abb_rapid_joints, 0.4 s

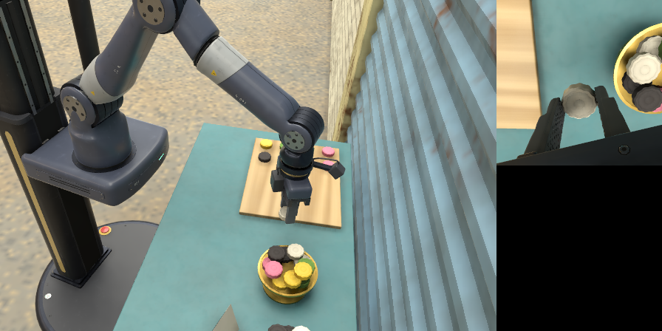R joints 4 45 72 1 63 -36, 581 -38 117, 0 1 -100, 51 -86 -1, 36. Torso joints 490. Base. Camera 699 -669 792, -25 71 -65, 93 37 5
MoveAbsJ [4.5,45.4,72.0,0.7,62.8,-35.7], vmax, fine, tool0;
g_MoveTo 36.3;
Set_torso [489.8];
Set_base [0.0,0.0,0.0];

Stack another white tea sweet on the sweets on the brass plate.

MoveAbsJ [11.6,49.5,63.5,0.6,67.2,-41.8], vmax, fine, tool0;
g_MoveTo 32.9;
Set_base [0.2,0.2,0.0];
